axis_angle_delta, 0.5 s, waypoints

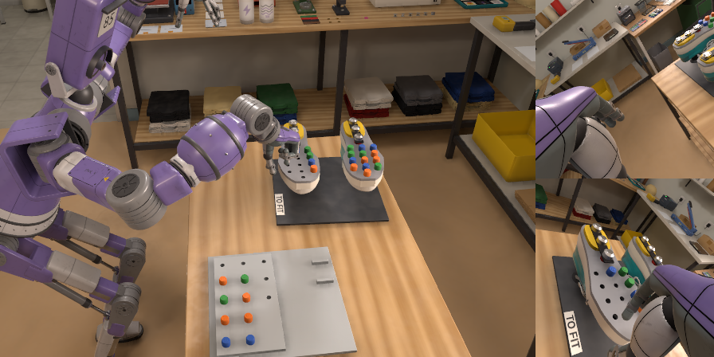R 613 -202 187, 1 1 -100, 75 67 1, 22, tips 14 21 124, 15 72 125, 6 44 70, -10 41 63. L 421 330 358, 0 0 -100, -100 0 0, 96, tips 15 12 123, 21 -106 124, 4 -106 125, -13 -107 122. Base. Camera 494 -1205 911, 7 79 -60, 100 -10 -1

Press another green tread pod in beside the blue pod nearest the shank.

right position: -7.9 -15.9 -8.8; rotation: 0.70 -0.72 -0.03 0.7; gripper: 2.2; thumb: 0.0 0.1 0.0; index: 0.0 0.0 0.0; middle: 0.0 -0.1 0.4; ring: 0.0 0.0 0.2
left position: 0.0 0.0 0.0; rotation: 0.87 0.49 -0.07 0.1
base: 0.0 0.0 0.0
